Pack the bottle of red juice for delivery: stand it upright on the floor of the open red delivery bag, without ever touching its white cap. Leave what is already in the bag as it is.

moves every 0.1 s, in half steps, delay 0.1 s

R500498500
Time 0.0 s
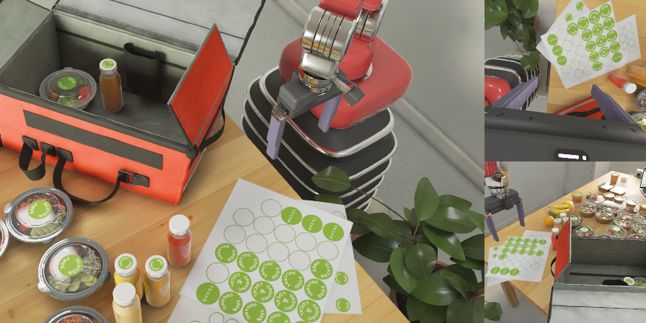C552 R551718433500600499419500441128

R495498497
R486498490498500498495
R468500481497502496500
R448502469495504497495
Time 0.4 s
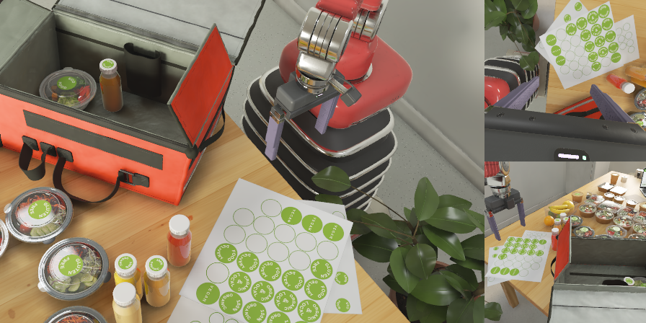C552 R548718431501600498419500442123

R427506456496506499500
R413508446496510499494
R404512440496514499500
R402514440496518501495
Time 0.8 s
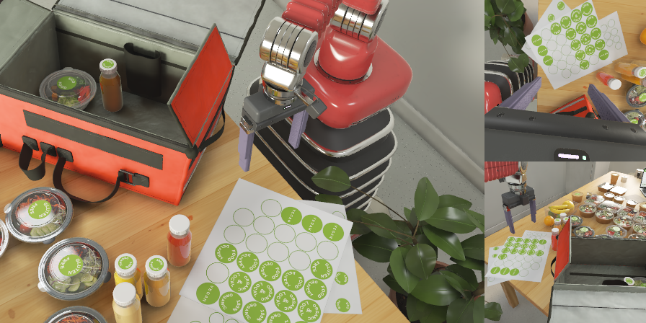C552 R531720420503600495415500447112

R402520440496518501500
R404526440494518501495
R406538440494518499500
R410546441496516499500
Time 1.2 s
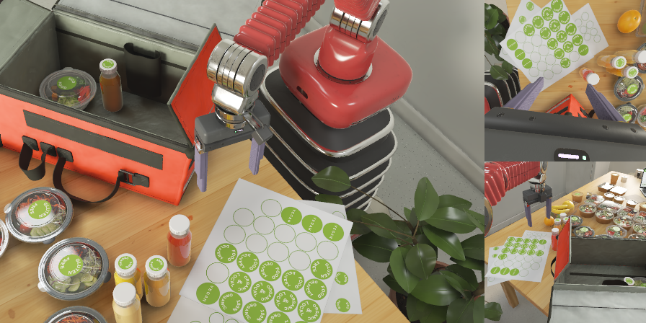C552 R513725409502600493409499458102

R419556445496512499500
R428562452494510499500
R445562463
R463560474496502499497
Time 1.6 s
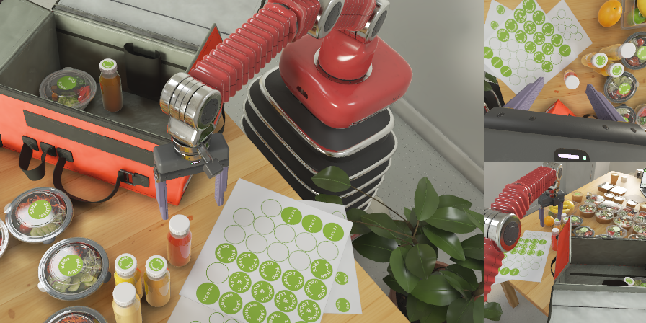C552 R496739397504599490406500466102

R481546485496500499497
R491532494496500499500
R500516498
hold
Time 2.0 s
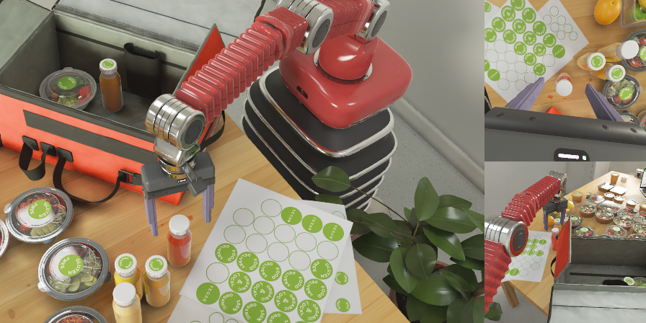C552 R493747395505599487406500466099

hold
hold
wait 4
R500496500
hold
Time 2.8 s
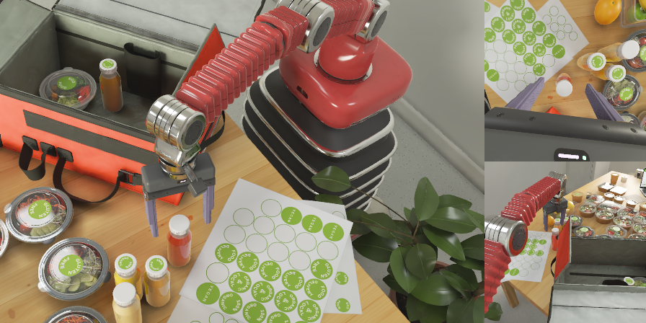C552 R494747395505599487406500466099

hold
R498500500
R498506502
R499518504
R499538508
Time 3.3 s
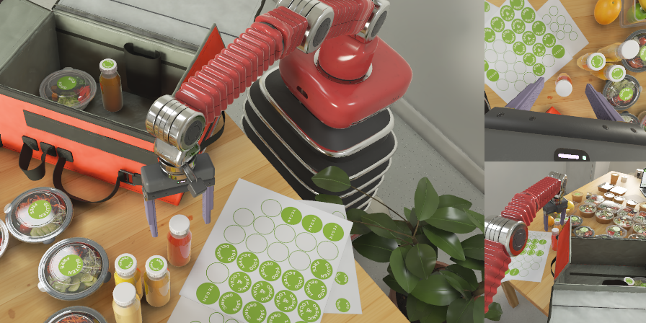C552 R493747395505599487406500466099

R498558513
R497574509
R499582504498500500479
R500576502
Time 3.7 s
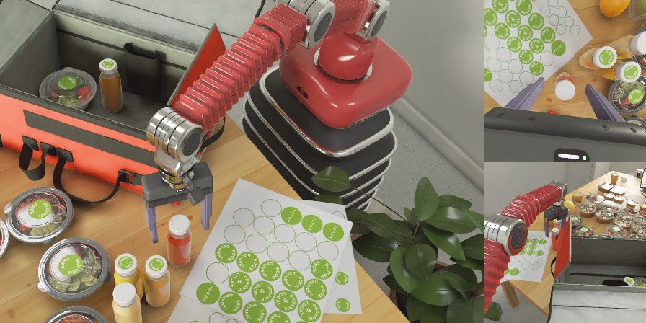C552 R493761397505599487406500466099

R500558502500500500469
R500540500
R500524500
R500508500
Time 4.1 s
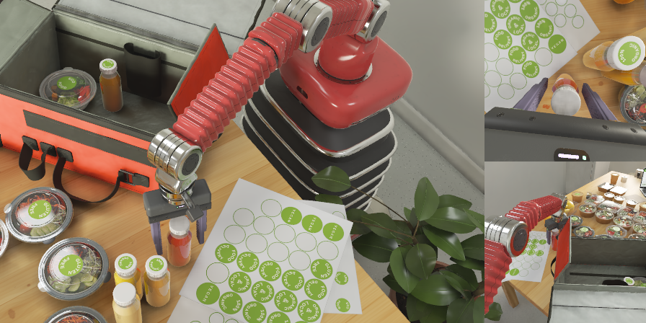C552 R493773397505599487406500466073

hold
hold
R500498500500500500481
R500498500
hold
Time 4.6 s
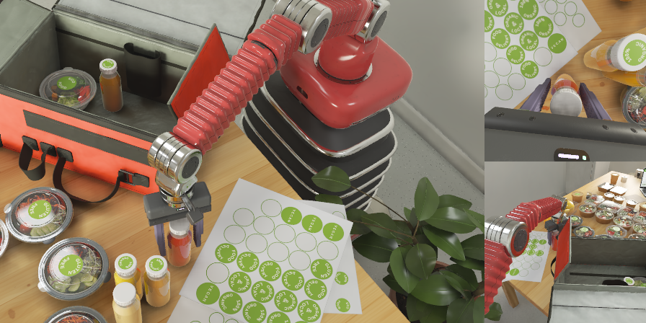C552 R493774397505599487406500466068

hold
hold
hold
hold
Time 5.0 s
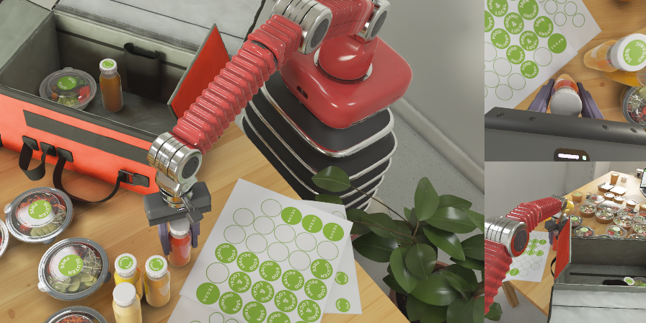C552 R493774397505599487406500466052

R500498500500500500496
hold
hold
hold
hold
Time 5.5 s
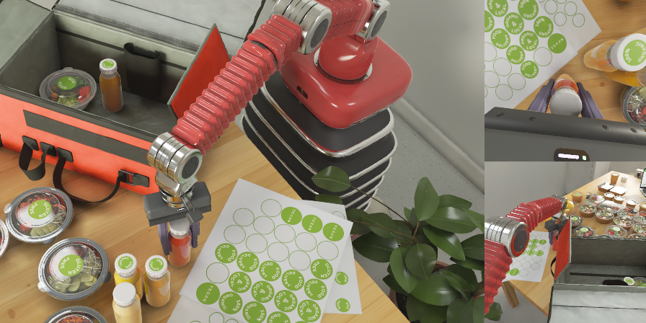C552 R493774397505599487406500466052

hold
R500488500
R500476500
R500452500
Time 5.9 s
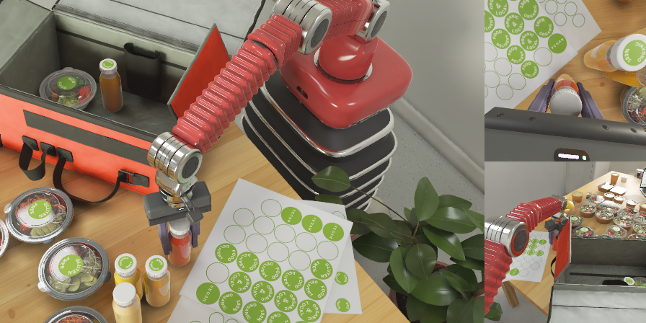C552 R493773397505599487406500466052

R500434500
R498410500
R498396500
R498388500498500500500
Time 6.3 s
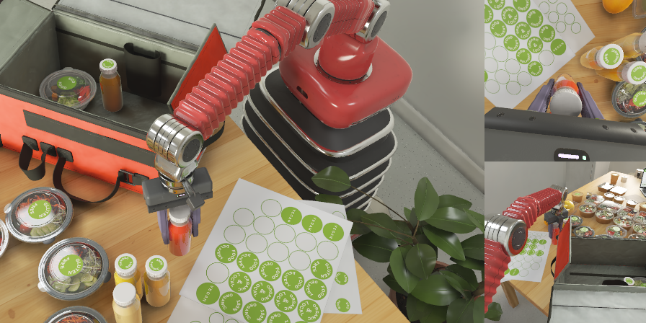C552 R493755397505599487406500466052

R496390501498500502500
R485392509495500505500
R471396519491500506500
R455402532489500508500
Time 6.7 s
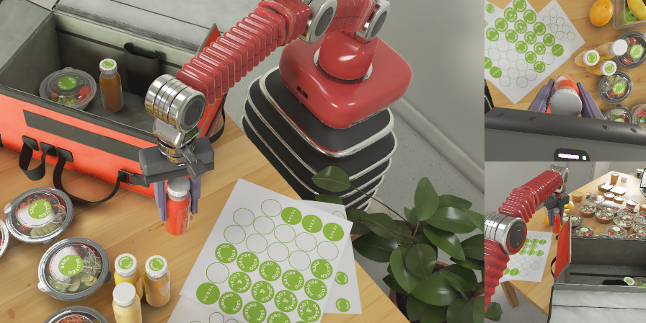C552 R490733399502599483406496466052

R444414540489500508500
R439422547490500510500
R435428556490500510500
R434436563494500509500
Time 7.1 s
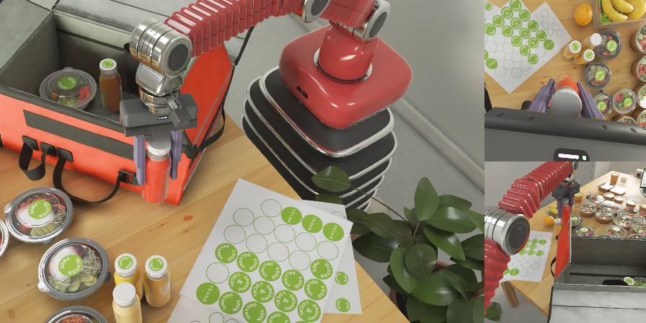C552 R478717409495597476407487466052

R433446569495500507500
R436454576499500504500
R442458583501502504500
R451466590504502501500
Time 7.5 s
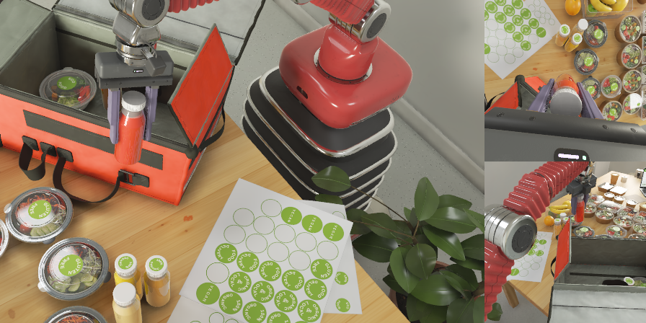C552 R465708422492596474407483467052

R461472598506500499500
R474486606507500495500
R487496610509500492500
R497508610511500492500
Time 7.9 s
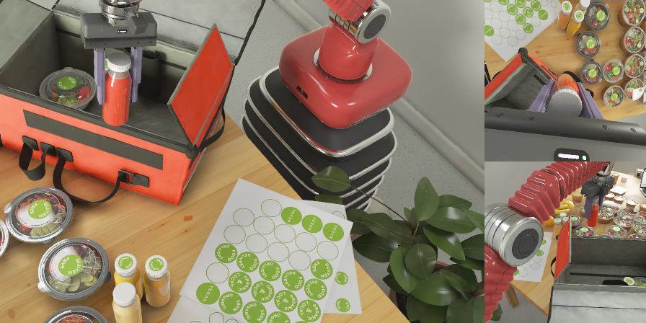C552 R458704443494597477407486467052

R505522607510500490500
R509532598510500490500
R511538585508500490500
R510536569506500491500
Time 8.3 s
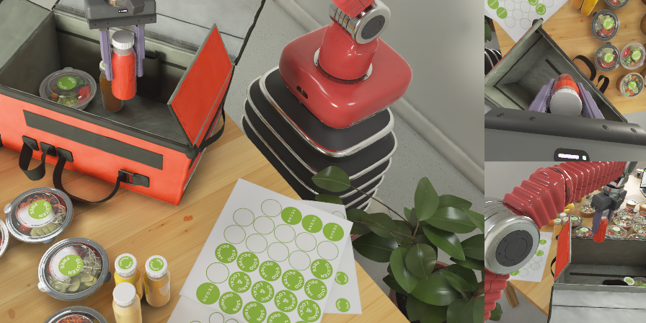C552 R459711466501599485406496466052

R507530554505500493500
R506520533
R503510520
R502502510
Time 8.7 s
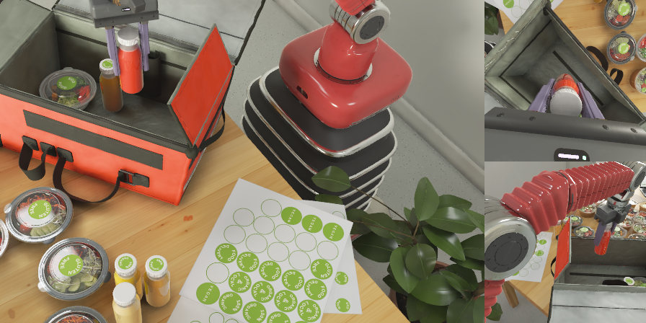C552 R460717474504599487406500466052

hold
hold
hold
hold
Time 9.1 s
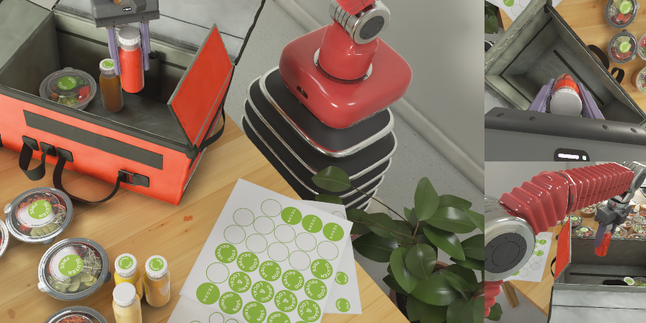C552 R460717475504599487406499466052

R500506500
R500518500
R500540500
R500558500
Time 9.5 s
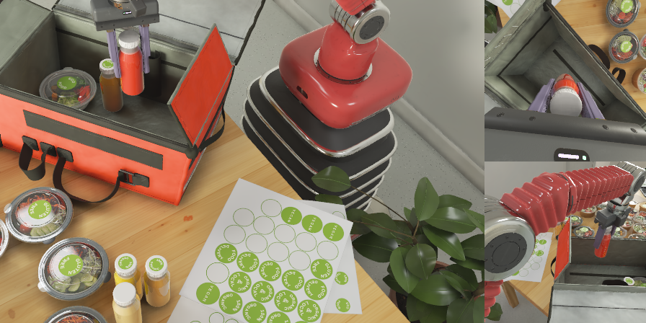C552 R460722475504599487406499466052

R502580500
R502594500
R502604500
R500604502
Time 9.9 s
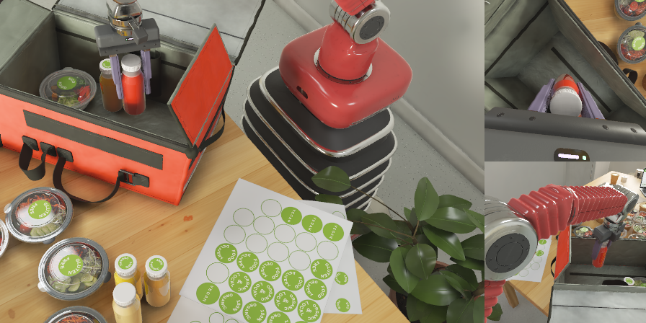C552 R460742475504599487406500466052

R500602502
R500594502
R500580500
R500564500
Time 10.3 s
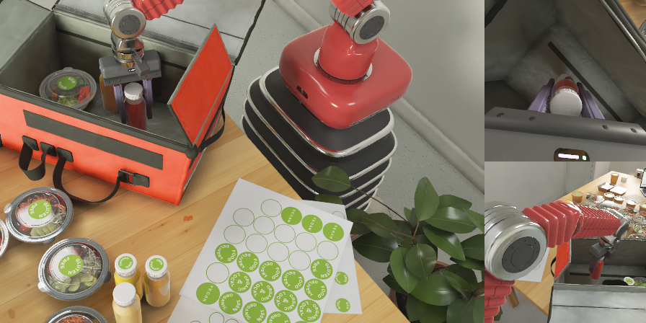C552 R460762475504599487406500466052

R502546500
R502530500
R500518500
R500510500
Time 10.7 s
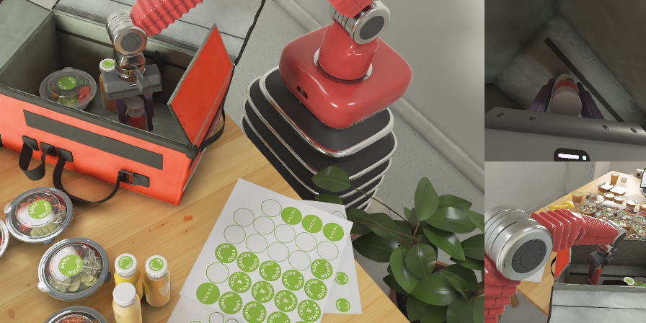C552 R460770475504599487406499466052

R500502500
hold
hold
R500502500500500498528
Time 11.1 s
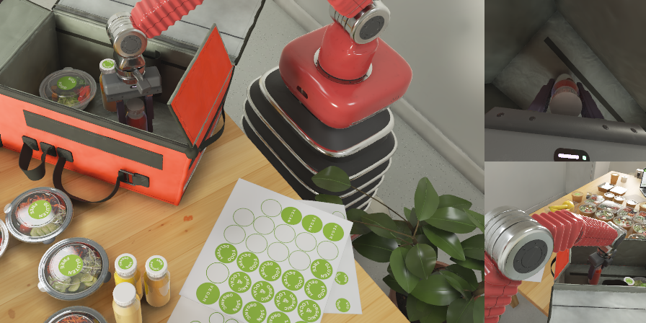C552 R460771475504599487406499466052

hold
hold
hold
hold
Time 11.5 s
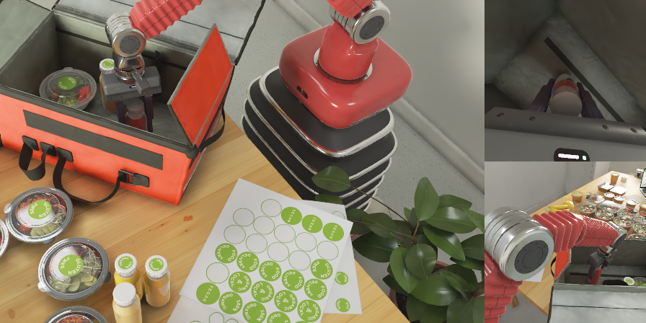C552 R460771475505599487406500466054

hold
hold
hold
R500492500
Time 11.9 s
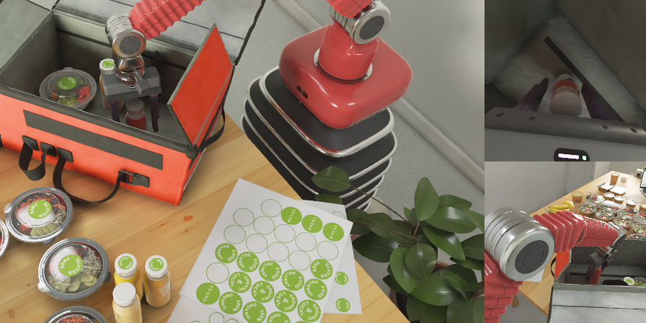C552 R460772475505599487406500466080

R500482500
R500466500
R500448500
R500426500
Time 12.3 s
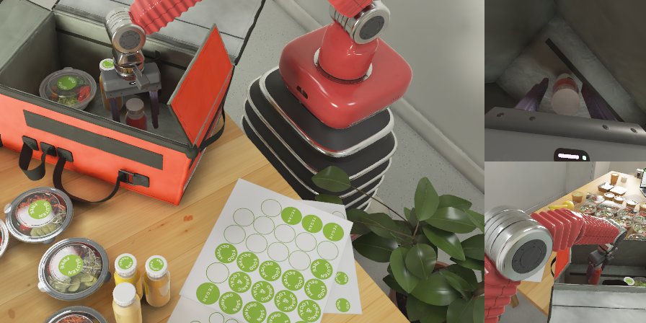C552 R460767475505599487406500466080

R500406500
R500394500
R500390500
R500394500
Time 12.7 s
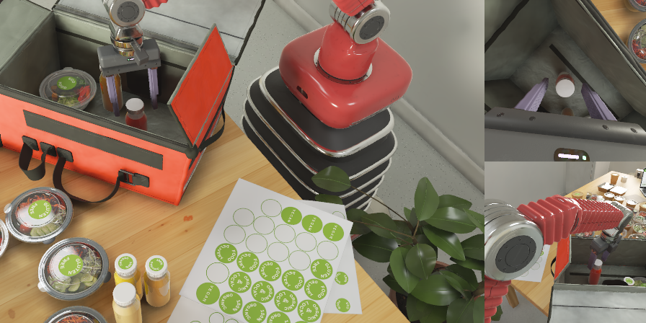C552 R460745475505599487406500466080

R498400500
R498414498
R500428500
R500446500
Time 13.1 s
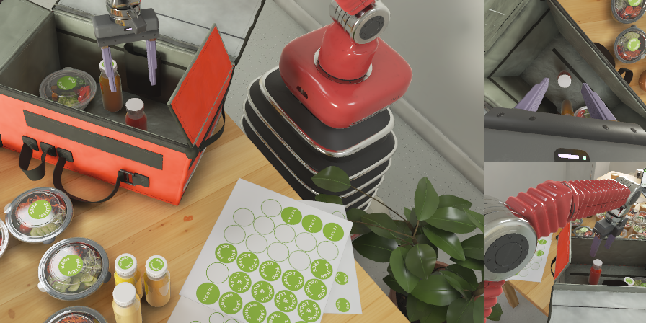C552 R460728475505599487406500466080

R500464500
R500482498
hold
R500498500
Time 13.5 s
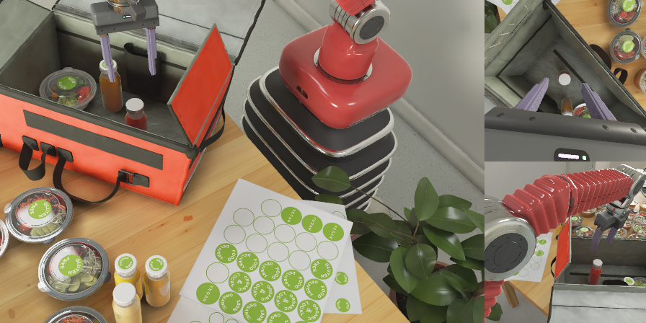C552 R460722475505599487406500466080

hold
hold
hold
hold
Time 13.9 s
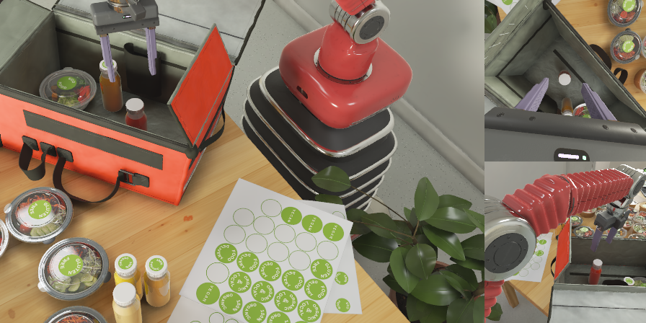C552 R460722475505599487406500466080

hold
hold
hold
hold
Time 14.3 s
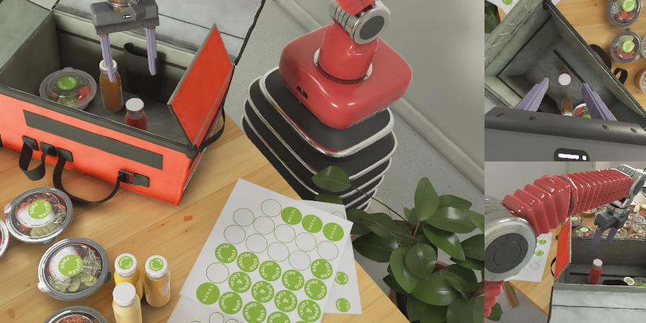C552 R460722475505599487406500466080

done
